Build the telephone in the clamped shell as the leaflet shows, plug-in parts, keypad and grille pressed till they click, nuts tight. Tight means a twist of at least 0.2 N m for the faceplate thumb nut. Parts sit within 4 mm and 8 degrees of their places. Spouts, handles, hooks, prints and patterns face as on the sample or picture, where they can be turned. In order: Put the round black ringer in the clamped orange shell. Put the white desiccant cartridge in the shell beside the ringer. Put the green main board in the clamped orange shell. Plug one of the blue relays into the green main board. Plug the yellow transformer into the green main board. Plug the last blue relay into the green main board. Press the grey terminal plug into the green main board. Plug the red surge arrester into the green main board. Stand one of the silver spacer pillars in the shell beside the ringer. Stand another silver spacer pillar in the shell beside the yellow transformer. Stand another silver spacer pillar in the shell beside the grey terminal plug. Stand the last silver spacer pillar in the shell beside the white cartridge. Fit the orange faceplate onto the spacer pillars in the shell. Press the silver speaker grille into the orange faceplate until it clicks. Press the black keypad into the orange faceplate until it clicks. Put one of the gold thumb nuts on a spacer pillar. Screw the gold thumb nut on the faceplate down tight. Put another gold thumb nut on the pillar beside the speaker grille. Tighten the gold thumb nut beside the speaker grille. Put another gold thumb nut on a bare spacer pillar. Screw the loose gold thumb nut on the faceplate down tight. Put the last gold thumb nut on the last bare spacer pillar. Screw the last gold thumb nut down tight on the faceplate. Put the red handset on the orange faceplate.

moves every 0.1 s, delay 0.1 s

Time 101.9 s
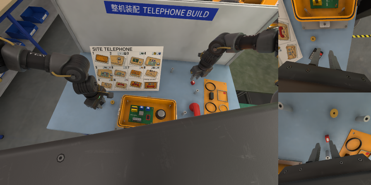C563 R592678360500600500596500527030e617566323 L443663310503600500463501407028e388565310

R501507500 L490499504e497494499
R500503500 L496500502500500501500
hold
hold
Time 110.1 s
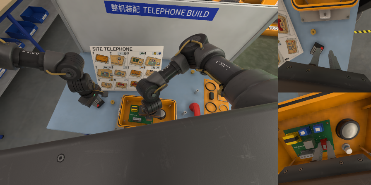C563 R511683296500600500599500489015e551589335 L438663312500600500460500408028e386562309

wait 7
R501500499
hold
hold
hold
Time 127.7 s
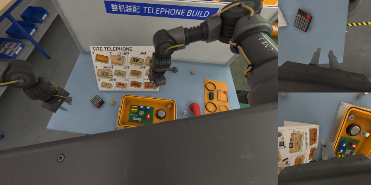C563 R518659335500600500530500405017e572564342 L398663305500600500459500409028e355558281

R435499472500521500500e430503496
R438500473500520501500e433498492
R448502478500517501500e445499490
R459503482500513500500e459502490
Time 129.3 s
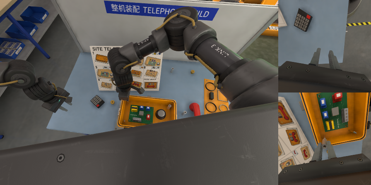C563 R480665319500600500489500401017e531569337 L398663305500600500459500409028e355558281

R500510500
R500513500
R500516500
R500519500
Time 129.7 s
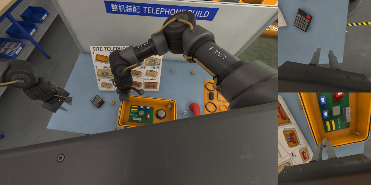C563 R480669319500600499489499401017e531573336 L398663305500600500459500409028e355558281

R500521501
R500521500
R500518500
R501514500501500500500
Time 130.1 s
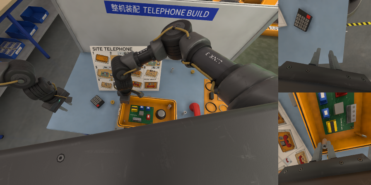C563 R480677319500600499489499401017e531579334 L398663305500600500459500409028e355558281

R500509500
R500505500
hold
hold
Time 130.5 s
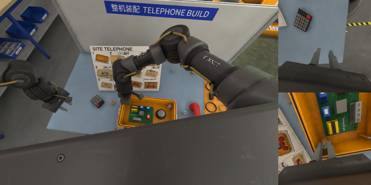C563 R480680320500600500489500401017e530580334 L398663305500600500459500409028e355558281

R500500500
hold
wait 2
R500500500500500500510
R500500500500500500507
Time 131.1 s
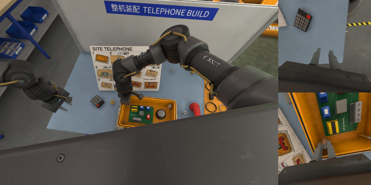C563 R480680319500600500489500401017e530580334 L398663305500600500459500409028e355558281

hold
hold
hold
hold
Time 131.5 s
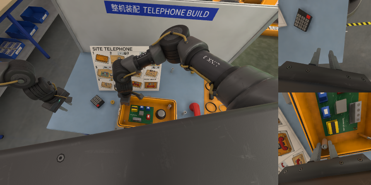C563 R480680319500600500489500401024e530580334 L398663305500600500459500409028e355558281

hold
R501493500
R502484500
R506469500500499500500
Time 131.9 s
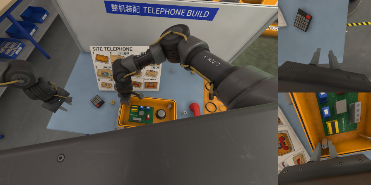C563 R480678319500600500489500401024e531579334 L398663305500600500459500409028e355558281

R513459501500496500500
R533462504500488500500
R553473508500480500500e548473517
R567486513500475500500e562479515
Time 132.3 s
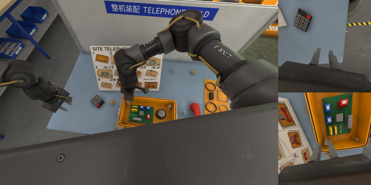C563 R491664321500600501503501400024e543568340 L399663305500600500459500409028e355558281

R570494518499473500500e566483510
R569499523499471500500e570486505
R566500527499470500500e567485500
R563500533500470500500
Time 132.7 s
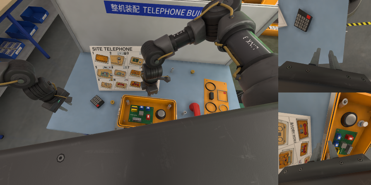C563 R517663329499600500540500408024e568562342 L398663305500600500459500409028e355558281

R559500538500470500500
R556500545501469500500
R551500549501469500500
R546500554501470500500
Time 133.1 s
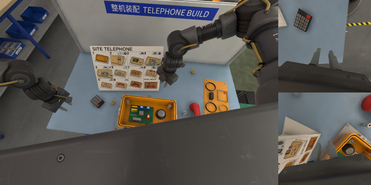C563 R537663343499600500569500428024e585558340 L398663305500600500459500409028e355558281

R541500558500470500500e520496493
R536502561500470500500
R532505563501471500500
R526511561501474499500
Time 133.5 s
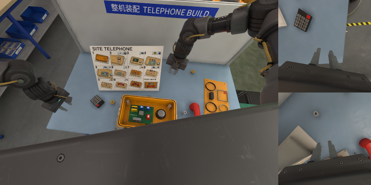C563 R554664369499600499593501464024e592556338 L398663305500600500459500409028e355557281

R520517555501478499500e472520506
R512524541501484500500e473531504
R507528525501490500500e477535502
R503526511501495499500
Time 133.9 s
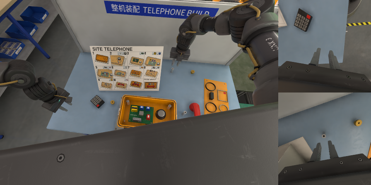C563 R560672385499600499599501486024e582566340 L398663305500600500459500409028e355558281

R500519504
R499510500
R499504499
hold
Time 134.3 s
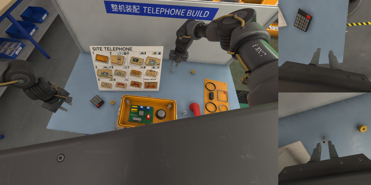C563 R560677387500600500599500487024e579571340 L398663305500600500459500409028e355558281

hold
R500500500500500501510
hold
hold
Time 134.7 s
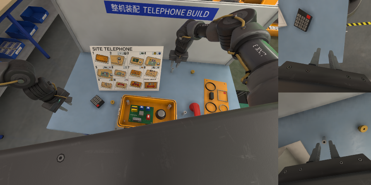C563 R560677387499600500599501487034e579571339 L398663305500600500459500409028e355558281

hold
R500501499
R499505499
R498510498500499500500
R497515498
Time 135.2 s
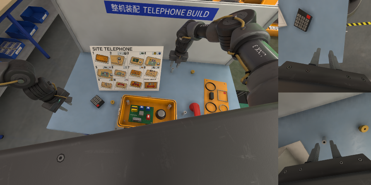C563 R559679386499600500599501488034e578572339 L398663305500600500459500409028e355558281

R498518499
R499516500
R500512500
hold
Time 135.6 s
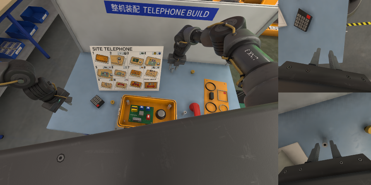C563 R559684386499600500599501488034e576576339 L398663305500600500459500409028e355558281

hold
R500500500
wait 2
R500500500500500500474
hold
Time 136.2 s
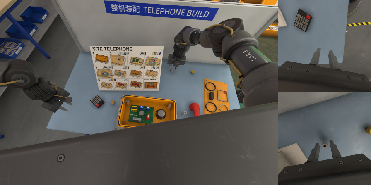C563 R559685386499600500599501488034e575578338 L398663305500600500459500409028e355558281

hold
hold
hold
hold
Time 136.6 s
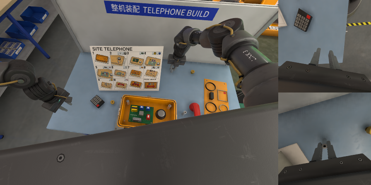C563 R559685386499600500599501488016e575578338 L398663305500600500459500409028e355558281

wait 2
R499492499
R498483498500501500500
R496468492500503500500
R493458483500506500500
R485453469500511500500
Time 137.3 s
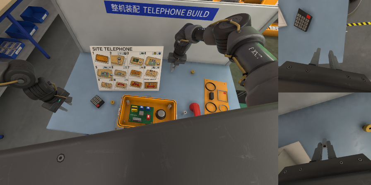C563 R558678384499600500599501486016e583569339 L398663305500600500459500409028e355558281

R478456456499517500500e531469496
R471464446499521500500e524477495
R467473442499523500500
R464482440499524500500
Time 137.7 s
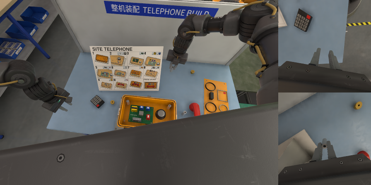C563 R551663371500600501595501468016e591561338 L398663305500600500459500409028e355558281

R462487440499524500500 L500500500
R460493440499525500500
R458495441499525500500e471509508
R456498443499525500500e457502511
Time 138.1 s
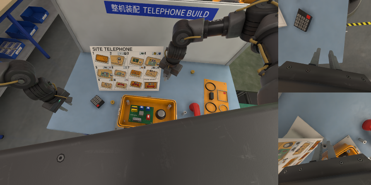C563 R537657348500600501580501439016e590561338 L398663305500600500459500409028e355558281

R454499444499526500500e446498512
R453500446499526500500e438498510
R451501446499526500500e429499506
R450500448499526500500e426501501
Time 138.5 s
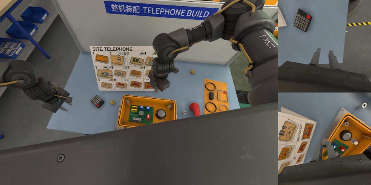C563 R519656326500600501555501417016e572561342 L398663305500600500459500409028e355558281

R449500449499526500500e420496495
R448500451500525500500e421499489
R447501454500525500500e423502482
R448502457500524500500e434511479
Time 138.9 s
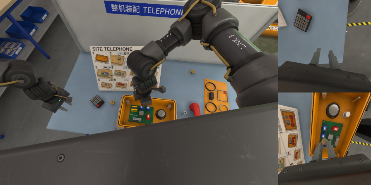C563 R500656307500600501525501403016e541560341 L398663305500600500459500409028e355558281

R451504462500522500500e442513476
R460509469500518500500e454515477
R469512477500514501500
R482515487500508501500
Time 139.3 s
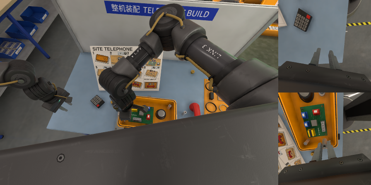C563 R481658292501600501496501400016e518565332 L399663305500600500459500409028e355558281

R492513495
R499510499500501500500
R501506500
R501503500
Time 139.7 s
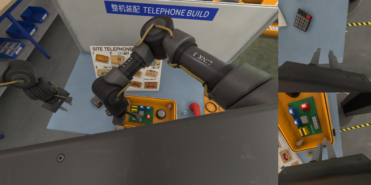C563 R476664288501600500488501401016e513570329 L398663305500600500459500409028e355558281

hold
R500500500
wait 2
R499502500
R498505500499500501500
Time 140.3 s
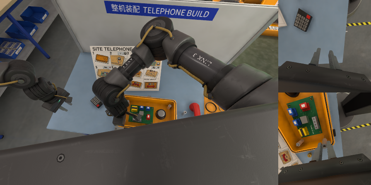C563 R476664289501600500488501401016e513571329 L398663305500600500459500409028e355558281

R498508500
R499510501
R500513501
R500516500
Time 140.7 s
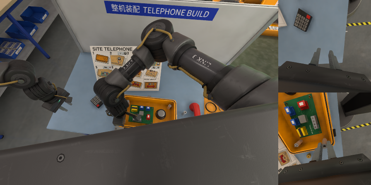C563 R476667289500600500488500401016e514573328 L398663305500600500459500409028e355558281

R500520500
R500521500
R500521500
R500518500
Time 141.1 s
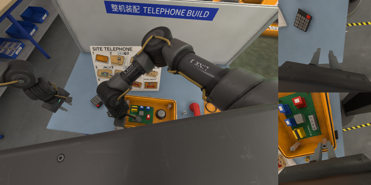C563 R476675289500600499488499401016e515580327 L398663305500600500459500409028e355558281

R500514500e505517496
R500510500e506516497
R500505500e505511498
hold
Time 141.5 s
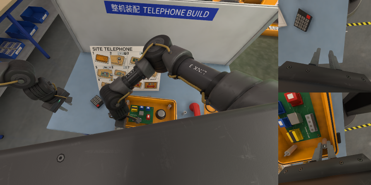C563 R476680289500600499488499401016e517584326 L398663305500600500459500409028e355558281

hold
hold
R500500500
hold
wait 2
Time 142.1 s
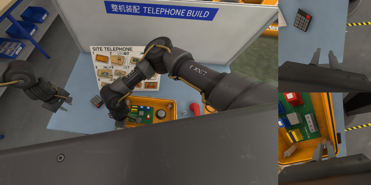C563 R476680289500600500488500401016e517585326 L398663305500600500459500409028e355558281

R500500500500500500510
R500500500500500500508
hold
hold
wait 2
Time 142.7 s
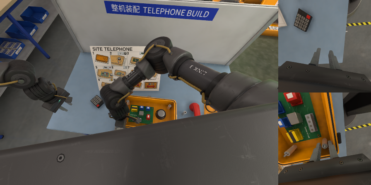C563 R476680289500600500488500401024e517585326 L398663305500600500459500409028e355558281

R500492500
R502483500
R509470504500496500500
R521464509500491500500
R540470519500483500500
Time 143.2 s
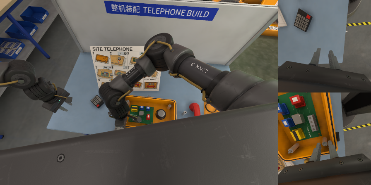C563 R477674289500600500490499401024e518581328 L398663305500600500459500409028e355558281

R557483526500477500500
R569494528500472499500e563484526
R572498525500471500500e568487520
R573499521500470500500e574489516
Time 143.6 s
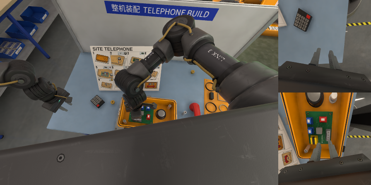C563 R499666299500600500523500403024e542572339 L398663305500600500459500409028e355558281

R573500517500470500500
R574500512500470499500
R576500508500469499500
R575500504500469500500
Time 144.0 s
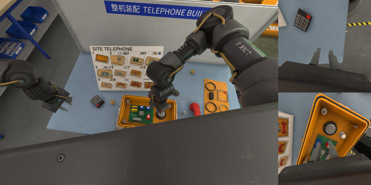C563 R528666305500600500559500419024e573569341 L398663305500600500459500409028e355558281

R575502500500470500500
R571505495500472500500e593505462
R565510493500474500500e587507454
R551517493500480500500
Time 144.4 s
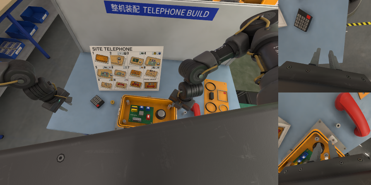C563 R552667305500600500583500444024e600569333 L398663305500600500459500409028e355558281

R536523495501486500500
R519522498501492500500
R507518500
R500510501
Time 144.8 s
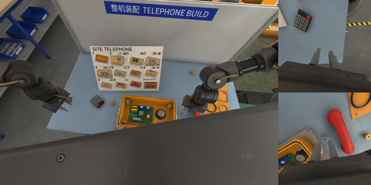C563 R568674303500600500593500462024e620574319 L398663305500600500459500409028e354558281

hold
hold
hold
hold
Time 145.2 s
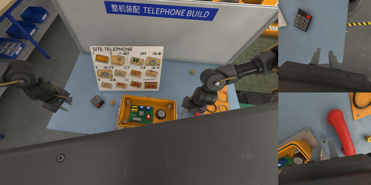C563 R568677303500600500593500463024e621575318 L398663305500600500459500409028e355558281

R500500500500500500510
hold
hold
hold
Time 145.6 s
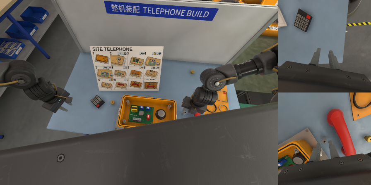C563 R568677303500600500593500463034e621575318 L398663305500600500459500409028e355558281

R500501500
R499505499
R499510499
R499516499
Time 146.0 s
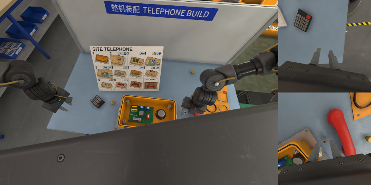C563 R568679303500600500593500463034e620577317 L398663305500600500459500409028e355558281

R500520500
R500518500
R500512500
hold
